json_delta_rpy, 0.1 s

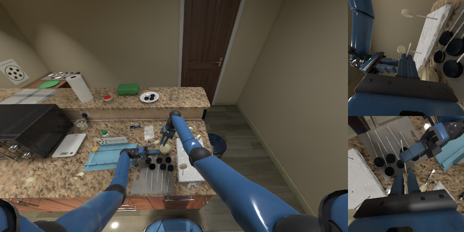R 571 67 1074, -38 40 -84, 36 90 26, 15. L 521 99 1044, 3 -100 3, -2 -3 -100, 3. Base. Camera 113 -2 1775, 72 -1 -69, -2 -100 0

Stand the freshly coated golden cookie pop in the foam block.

{"left": {"grip": 0.06}}
